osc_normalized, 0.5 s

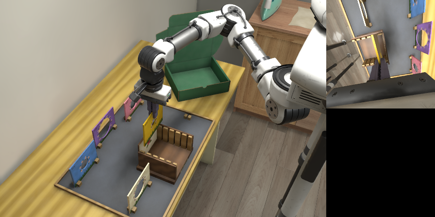R 625 159 235, 0 0 -100, 99 11 0, 4. Base. Camera 167 854 1052, 37 -62 -69, -85 -52 0

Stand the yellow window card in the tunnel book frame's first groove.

[-0.009, -0.013, -0.158, 0.000, 0.000, -0.014, 1.00, 0.000, 0.000, 0.000]
